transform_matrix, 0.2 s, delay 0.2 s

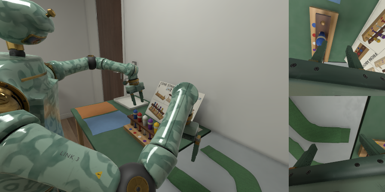R 539 -228 172, -2 0 -100, -56 83 1, 110. L 559 229 191, 19 -13 -97, 96 26 15, 49. Base. Camera 264 -565 520, 37 87 -32, 92 -38 2
right matrix: -0.826 -0.563 -0.020 0.539 -0.563 0.826 0.004 -0.228 0.015 0.015 -1.000 0.172; gripper: 0.110
left matrix: -0.230 0.955 0.186 0.559 0.958 0.255 -0.128 0.229 -0.170 0.149 -0.974 0.191; gripper: 0.049
base: 0.000 0.000 0.000

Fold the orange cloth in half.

right matrix: -0.826 -0.563 -0.021 0.539 -0.563 0.826 0.004 -0.228 0.015 0.015 -1.000 0.172
left matrix: -0.037 0.999 0.013 0.573 0.999 0.037 -0.027 0.240 -0.028 0.012 -1.000 0.181
